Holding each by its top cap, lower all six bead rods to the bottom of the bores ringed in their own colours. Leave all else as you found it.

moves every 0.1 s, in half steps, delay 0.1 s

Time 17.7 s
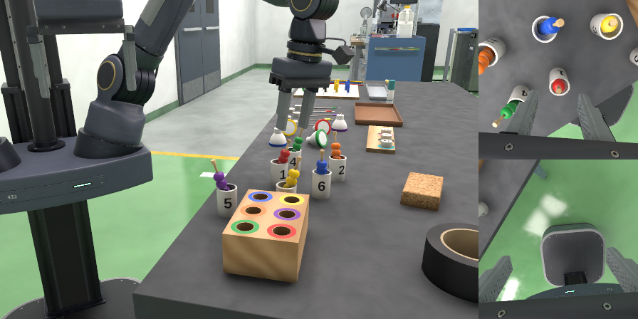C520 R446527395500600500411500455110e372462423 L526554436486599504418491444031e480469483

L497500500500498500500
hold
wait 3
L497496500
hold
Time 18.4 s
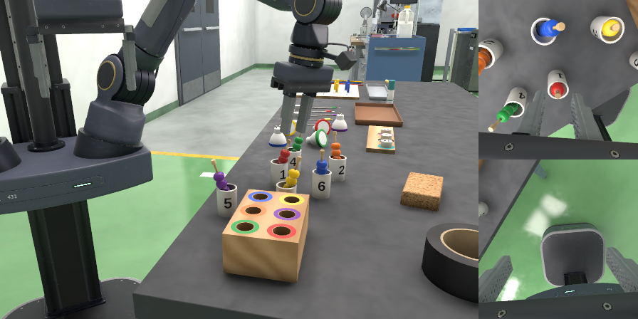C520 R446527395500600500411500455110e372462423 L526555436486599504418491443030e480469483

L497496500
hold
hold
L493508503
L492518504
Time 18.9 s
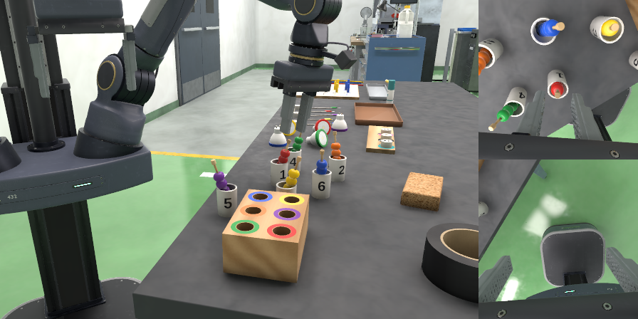C520 R446527395500600500411500455110e373462423 L526555436486599504418491443030e480469483

L491524506
L493524507
L493522507
L494516505
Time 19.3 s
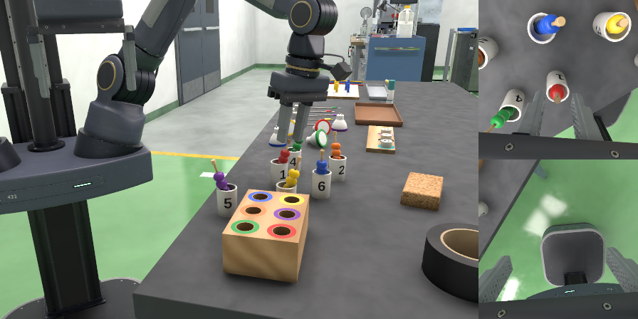C520 R446527395500600500411500455110e373462423 L525560437486599504418491443030e481469483

L493508503
hold
hold
L499496502501500498470
hold
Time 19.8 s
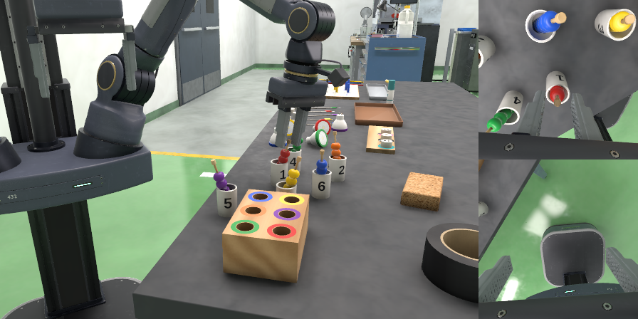C520 R446527395500600500411500455110e373462423 L524562437486599504418491443030e481469483

L497498500
hold
hold
hold
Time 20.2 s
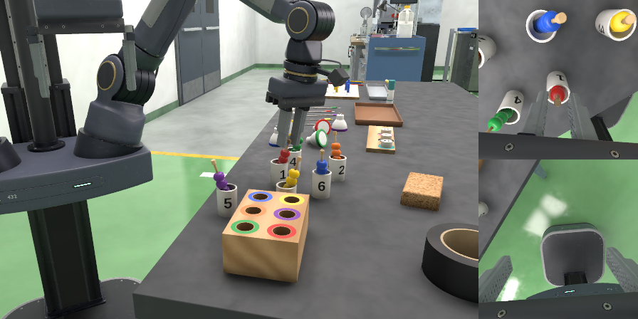C520 R446527395500600500411500455110e373462423 L524561437486599505418491443009e481469483

hold
hold
L497496500498500499500
L492486504491500489500
L486474510482500477500
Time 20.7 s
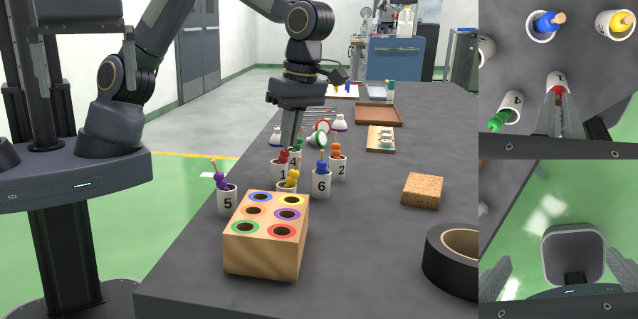C520 R446528395500600500411500455110e373462423 L524561437489599502418492443006e479468485

L482458515476500471500
L482446512478500472500
L488428504485500480500
L490418490491502489500
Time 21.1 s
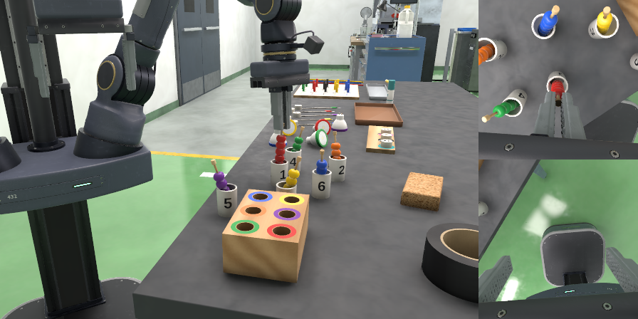C520 R446527396500600500411500455110e373462423 L521550439508599488417499444006e466460497

L490420462
L491432433
L491454411
L489470400
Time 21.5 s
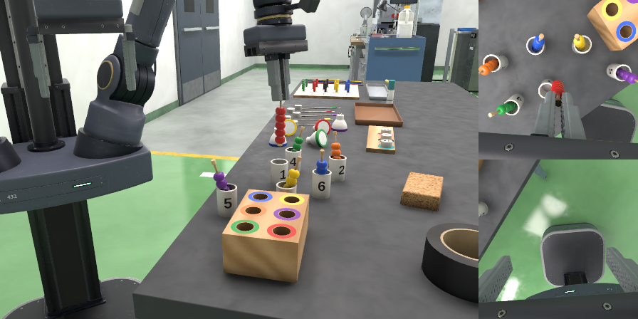C520 R446527395500600500411500455110e373462423 L520536427509599486417500444006e467460495

L489484397
L490492395
L488498394
L489498397
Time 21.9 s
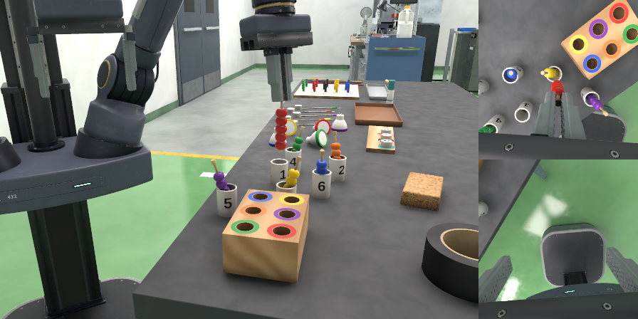C520 R446527395500600500411500455110e373462423 L518534408509599486417500444006e472463484

L488498394
L490502395
L488506394
L489512397
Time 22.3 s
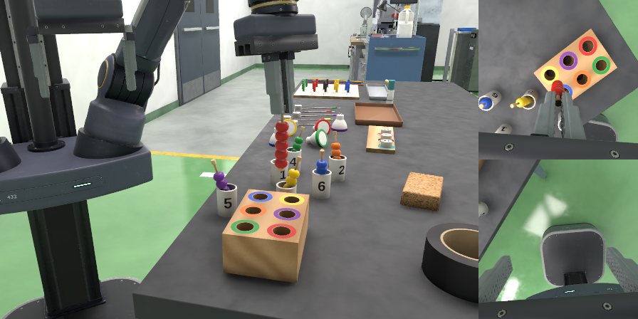C520 R446527395500600500411500455110e372462423 L516535383509599486417500444006e476473461

L489522407
L490530420
L495534448
L497534473
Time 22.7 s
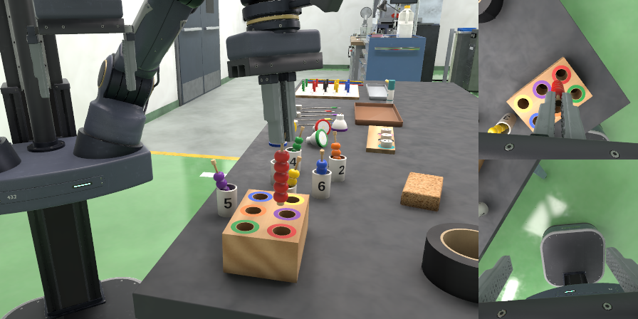C520 R446527395500600500411500455110e372462423 L515541366509599486417500444006e476484445

L499522492
hold
hold
hold
L499506502
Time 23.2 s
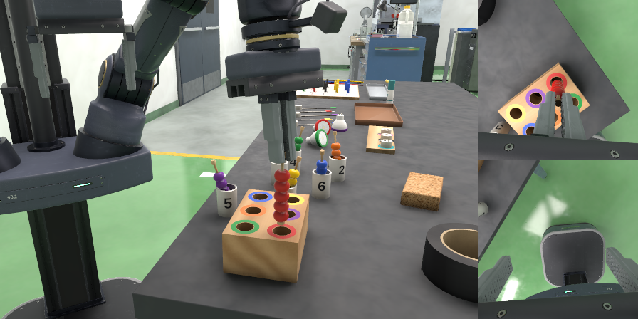C520 R446527395500600500411500455110e372462423 L515544365509599486417500444006e476485444

L499516502
L499522502
L498526503
L498532503
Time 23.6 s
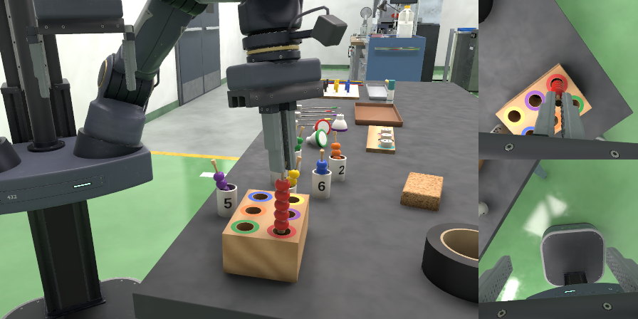C520 R446527395500600500411500455110e372462423 L515549365509599486417500444006e477486444

L499538502
L497540500
L497534500498498499500
L499526502
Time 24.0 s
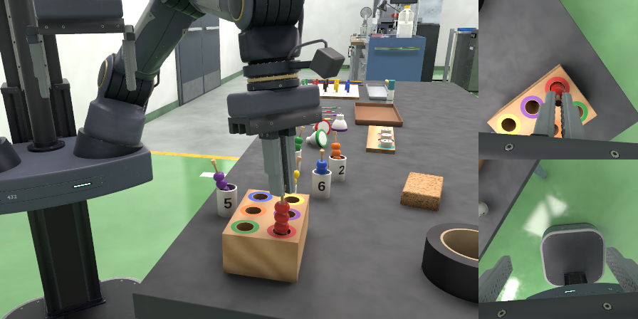C520 R446527395500600500411500455110e372462423 L515557365510598486417500444006e478487444

L499518502
L496510502
hold
hold
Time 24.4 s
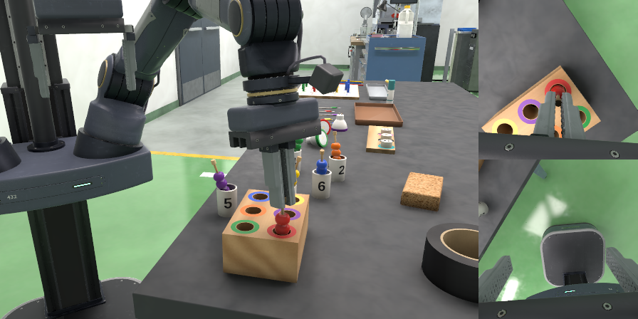C520 R446527395500600500411500455110e372462423 L515559365510598485417500444006e478487444

hold
L497500500502502501523
hold
L497500500500500500500
hold
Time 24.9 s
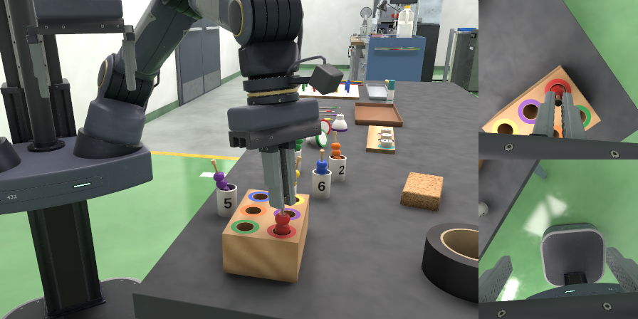C520 R446527395500600500411500455110e373462423 L515560365510598486417500444022e478488444

hold
hold
L498486503
L498464506500500503500
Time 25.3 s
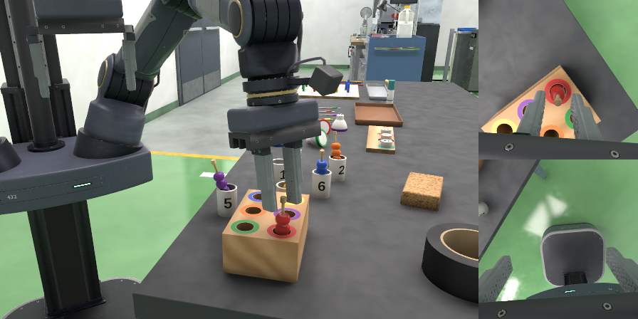C520 R446527395500600500411500455110e372462423 L515559365510598485417500444029e478487444

L504450525501500506500
L513450558502500514500
L521464588503500519500e531480561
L527482602505500521500e536484567
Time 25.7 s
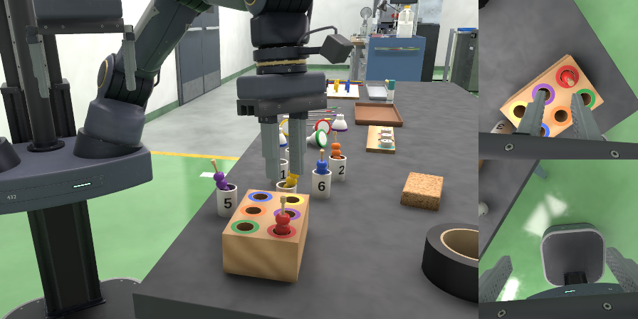C520 R446527395500600500411500455110e372462423 L517550373503599486417495444029e479484449

L528494607505500521500
L528496610504500522500
L526500603504500522500
L527506602507500522500
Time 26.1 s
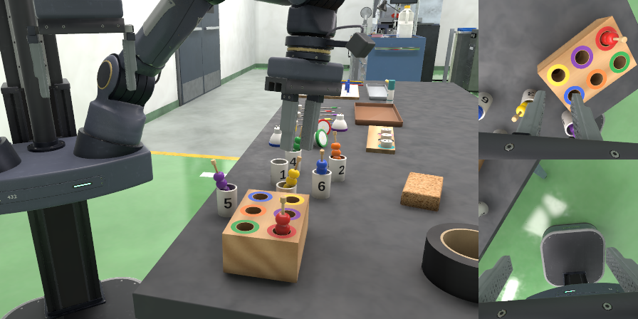C520 R446527395500600500411500455110e372462423 L524549398486598490419482444029e487480467

L518516586507502522500
L514524561504502522500
L506522533503500517500
L501512513
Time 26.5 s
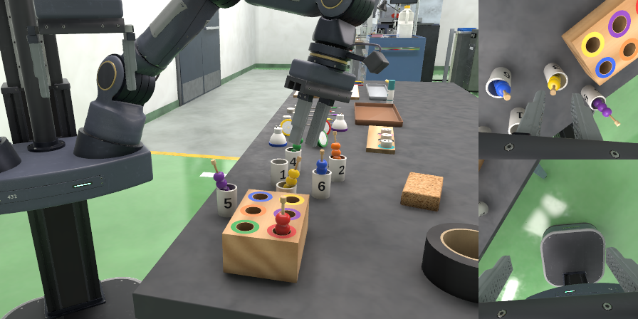C520 R446527395500600500411500455110e372462423 L528553411472596493422473444029e491482472

L496502502502500501500
hold
hold
L496506502
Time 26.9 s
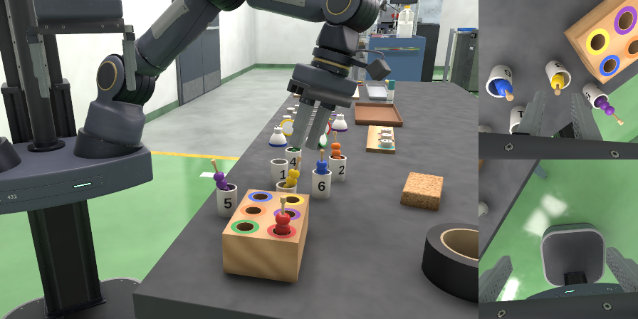C520 R446527395500600500411500455110e372462423 L528554411471595493422472443029e492483471

L492516501
L490524500
L490524498
L491520499
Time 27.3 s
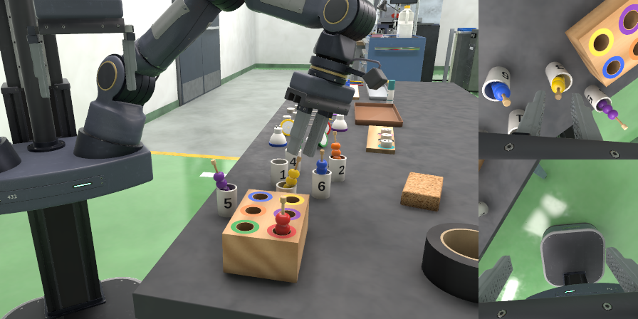C520 R446527395500600500411500455110e372462423 L526559411471595494422472443029e493484471

L493516500
L494508501
hold
hold
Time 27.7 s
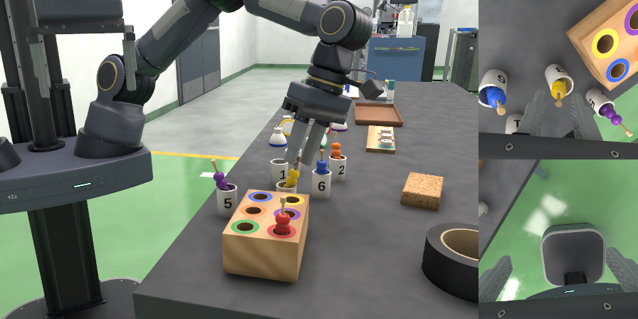C520 R446527395500600500411500455110e372462423 L526561411471595494422472443029e493484471

L497496500500500500470
hold
L497498500
hold
hold
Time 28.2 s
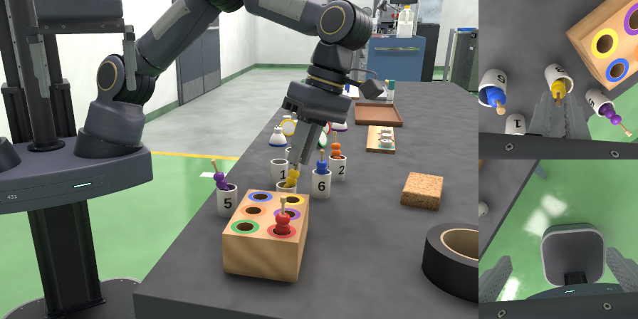C520 R446527395500600500411500455110e372462423 L526561411471595494422472443008e493484471

hold
L497496500501500498500
L490488500502500487500
L484476499505500472500
